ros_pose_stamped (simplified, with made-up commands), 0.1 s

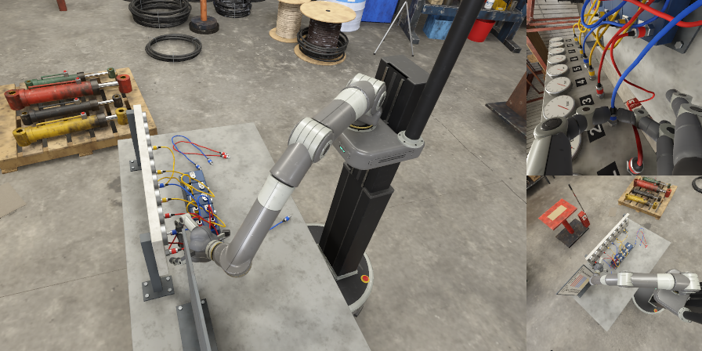R 757 111 1004, 45 -82 -37, 6 44 -90, 7, tips 0 -18 159, 30 95 176, 0 13 161, -30 95 176. Base. Camera 836 868 1989, -32 -65 -69, -93 37 8
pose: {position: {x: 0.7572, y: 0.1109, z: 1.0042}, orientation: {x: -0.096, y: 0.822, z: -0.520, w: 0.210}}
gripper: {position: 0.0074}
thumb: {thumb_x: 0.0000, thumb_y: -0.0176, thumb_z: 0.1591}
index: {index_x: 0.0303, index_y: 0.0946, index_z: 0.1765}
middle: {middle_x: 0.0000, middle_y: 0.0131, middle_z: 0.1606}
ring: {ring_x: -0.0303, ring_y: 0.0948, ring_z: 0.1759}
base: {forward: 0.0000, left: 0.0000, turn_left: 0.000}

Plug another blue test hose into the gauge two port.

pose: {position: {x: 0.7609, y: 0.1102, z: 1.0047}, orientation: {x: -0.096, y: 0.822, z: -0.520, w: 0.210}}
gripper: {position: 0.0000}
thumb: {thumb_x: 0.0000, thumb_y: 0.0032, thumb_z: 0.1450}
index: {index_x: 0.0303, index_y: 0.0948, index_z: 0.1761}
middle: {middle_x: 0.0000, middle_y: -0.0171, middle_z: 0.1385}
